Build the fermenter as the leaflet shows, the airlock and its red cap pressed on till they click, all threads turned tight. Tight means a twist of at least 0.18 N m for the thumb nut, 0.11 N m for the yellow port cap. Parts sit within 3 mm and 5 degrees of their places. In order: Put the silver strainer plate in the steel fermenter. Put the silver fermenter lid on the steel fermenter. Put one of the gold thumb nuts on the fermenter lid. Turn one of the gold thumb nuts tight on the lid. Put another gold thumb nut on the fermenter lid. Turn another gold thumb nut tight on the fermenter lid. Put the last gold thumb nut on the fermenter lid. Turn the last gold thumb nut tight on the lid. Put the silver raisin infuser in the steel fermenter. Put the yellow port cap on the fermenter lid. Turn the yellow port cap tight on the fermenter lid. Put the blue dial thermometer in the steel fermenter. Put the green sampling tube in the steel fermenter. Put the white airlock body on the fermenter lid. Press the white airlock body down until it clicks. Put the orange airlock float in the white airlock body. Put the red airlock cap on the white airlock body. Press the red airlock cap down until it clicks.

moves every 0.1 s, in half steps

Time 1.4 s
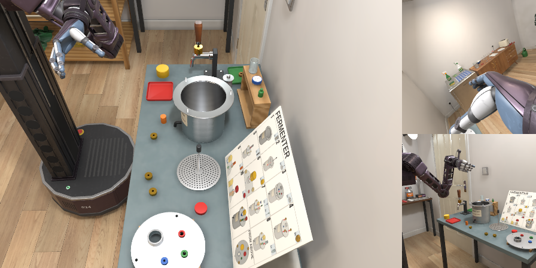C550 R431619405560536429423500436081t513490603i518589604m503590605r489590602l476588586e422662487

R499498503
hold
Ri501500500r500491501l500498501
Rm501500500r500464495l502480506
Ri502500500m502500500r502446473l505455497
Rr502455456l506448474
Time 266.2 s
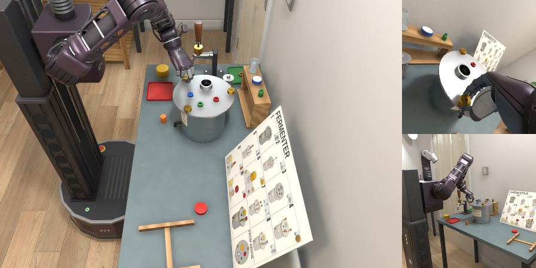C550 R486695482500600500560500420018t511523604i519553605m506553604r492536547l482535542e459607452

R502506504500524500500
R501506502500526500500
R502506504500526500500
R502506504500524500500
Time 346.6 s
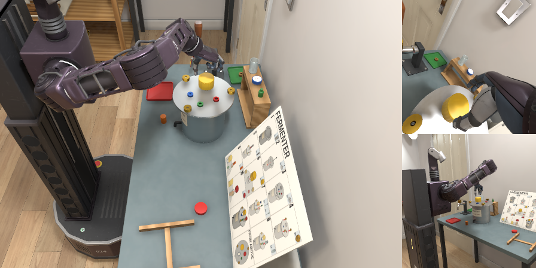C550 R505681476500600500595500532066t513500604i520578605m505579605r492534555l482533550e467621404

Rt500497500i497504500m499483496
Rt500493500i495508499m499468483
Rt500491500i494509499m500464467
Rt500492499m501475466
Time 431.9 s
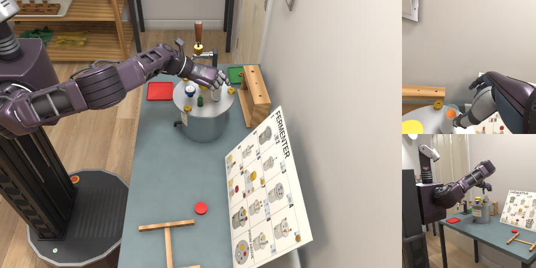C550 R513674451541585532587473460043t513502605i513578606m505537562r492534555l482532550e445624389

R486552407498486510500t500502500i500497500
R485558401499484512500t500507500i500491500m500500497r500500498l500500498e482520404
R485560401497484512500t500501500i500498500m500499500r500500501l500501500
R483558401497484512500r500500501e473536404
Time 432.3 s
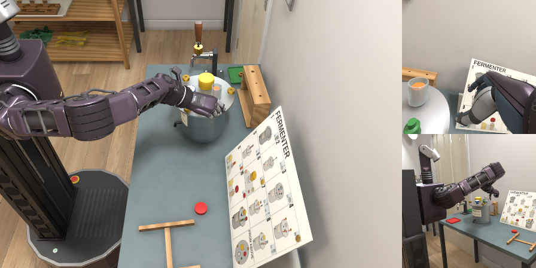C550 R510687430530589535593480471033t513508605i513570605m505536561r492534555l482533549e442628369

R484558403496484511500m500500502l500500501e471548405
R486558402496484511500e466556408
R485558401496486511500e461556415
R485558401496486511500e459556424
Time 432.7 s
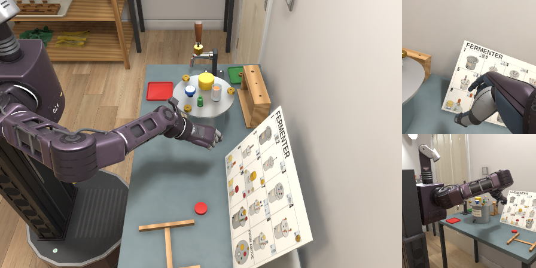C550 R507697412521591536597486480035t513507605i513572605m505537563r492534556l482533550e435638351

R485558401496486511500e455552431
R485558401496484511500e456546441
R486558402494486510500e458544451
R487558404494486510500e460536459
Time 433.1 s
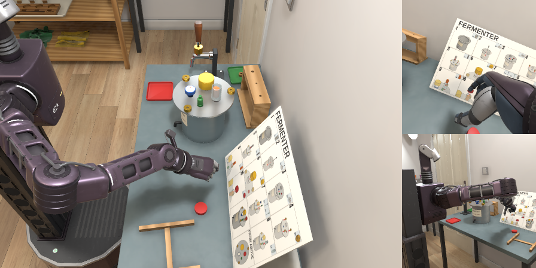C550 R504710390510593534599493491035t513507605i513572605m505537563r492534556l482533550e427647339

R487556415495486507500e467532469
R490556425495488507500e476532478
R491554444495490507500e488530488
R492550461496492506500e496524495
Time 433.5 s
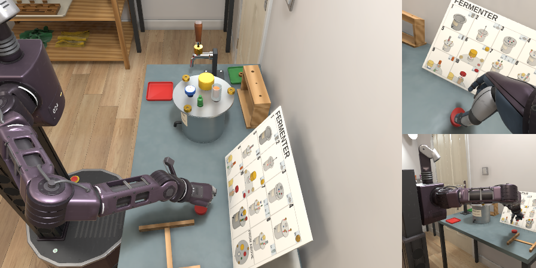C550 R502722376502595532600498499035t513507605i513572605m505537563r492534556l482533550e422654335

R495544480495492504500e503522501
R498536492e509518505
R500520500
R498508501
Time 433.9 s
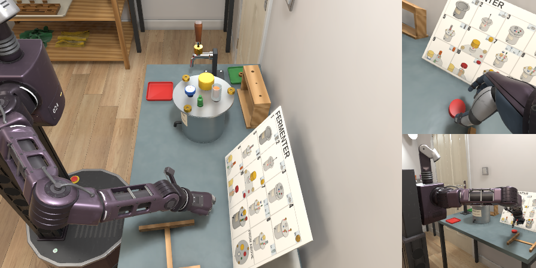C550 R501728374500595531600500502035t513507605i513572605m505537563r492534556l482533550e423657335

hold
hold
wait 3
R498518505
R499536507
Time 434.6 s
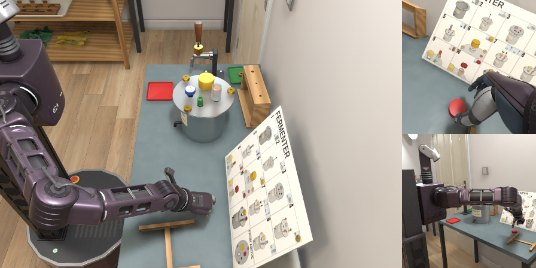C550 R501729374500595531600499502035t513507605i513572605m505537563r492534556l482533550e423657335

R498546510
R500540509500498500500
R498532505
R498524505
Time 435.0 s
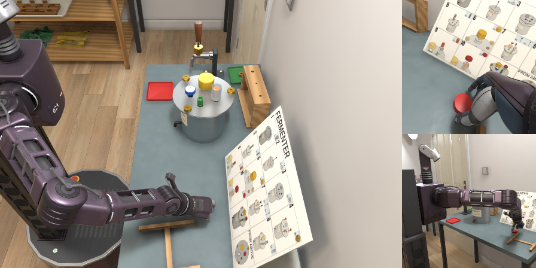C550 R501737375499595531600500503035t513507605i513572605m505537563r492534556l482533550e426661338

R497514504
hold
hold
hold
Rt500504500i500495500
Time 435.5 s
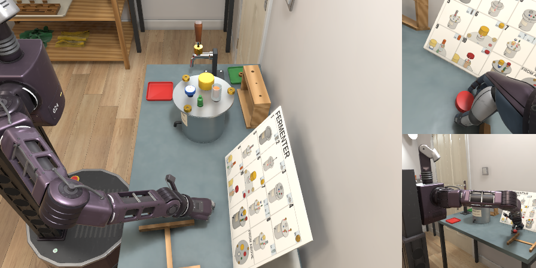C550 R501739376499595531600500503035t513507605i513572605m505537563r492534556l482533550e426663338

hold
Rt500504500i500495500
Rt500504500i500495500
Rt500504500i500495500
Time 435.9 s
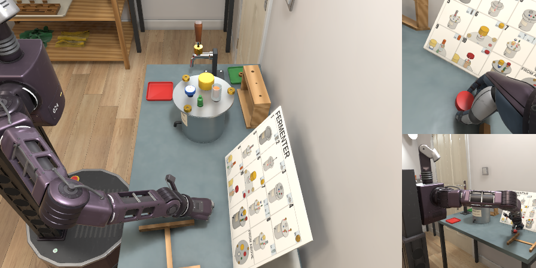C550 R501739376499595531600500503027t513511605i513565605m505537563r492534556l482533550e426663338

Rt500504500i500495500
Rt500504500i500495500
Rt500503500i500497500m500500499
Rt500507499i501493499m500500498r500500498l501500499
Rt500512498i501489498m500500497l501500498
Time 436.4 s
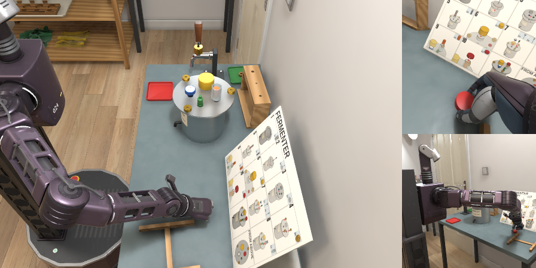C550 R501739376499595531600500503024t513513605i513563606m505537562r492534555l482533550e426663338

Rr500500497
Rt501513498i501487498m500500497l501500498
Ri501486497m500500497r500500498l501500498
Rr500500498
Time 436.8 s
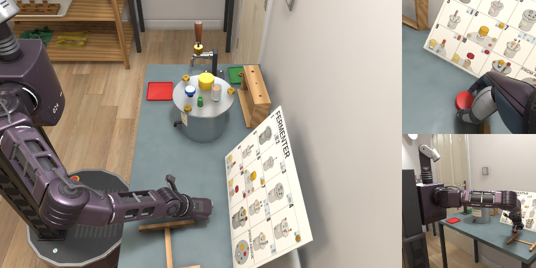C550 R501739376499595531600500503023t513514605i512562605m505537558r492534552l483533547e426663338

Rm500500497r500500498l500500498
R499494503
R499476503i502487498m500500497r500500498l500500498
R499452503
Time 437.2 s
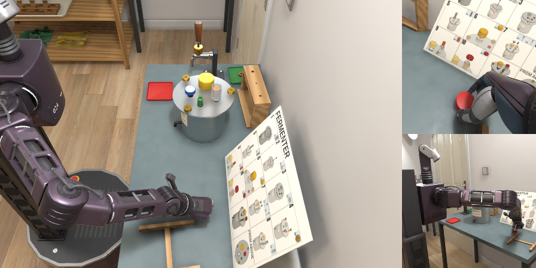C550 R501737376499595531600500502023t513514605i512562605m505537555r492534550l483533545e426662338

R500424509m500500498r499500498l500501498
R501404520
R503394534e494448496
R504394549i502487497m500501499r500501499l500501499
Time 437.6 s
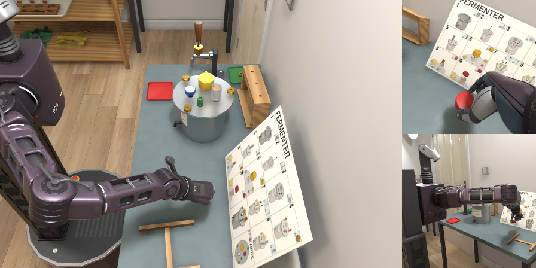C550 R502718380500595531600499502023t513514605i512562606m505537553r491534549l482534544e423654336

R507402565
R509412578
R513424591
R515434599r500501499
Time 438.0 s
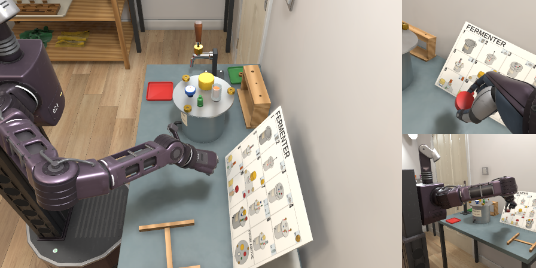C550 R504703393500595531600500502023t513514605i513562605m505538553r492535548l482535543e427646340

R515440604
R514442607e543460561
R514444607500502500500
R513444605
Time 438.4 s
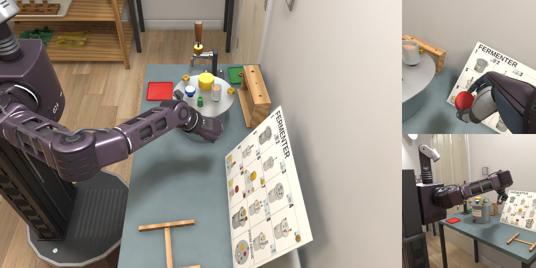C550 R507691416499595531600500502023t513514605i513562605m505538553r492535547l482535543e436638352

R513444605
R516442606
R515446604
R515446604
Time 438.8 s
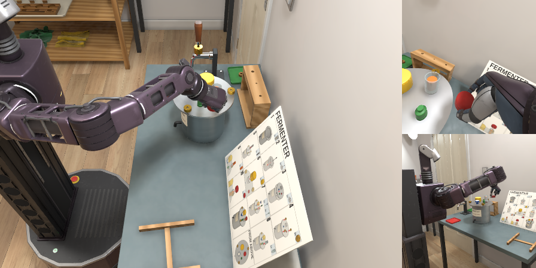C550 R511680436499595531600500502023t513514605i513562605m505538553r492535547l482535543e443633368

R512452599
R511458590e515482582
R508474576e511488573
R506490564
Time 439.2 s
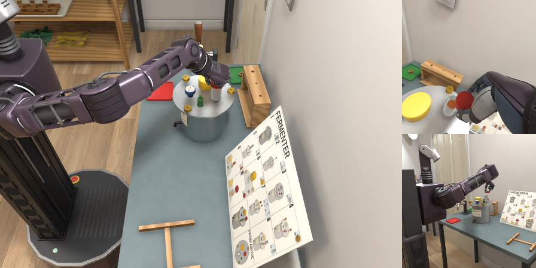C550 R513673453499595531600500502023t513514605i513562605m505538553r492535547l482535543e447629384

R505510542
R502520523
R500518509
hold
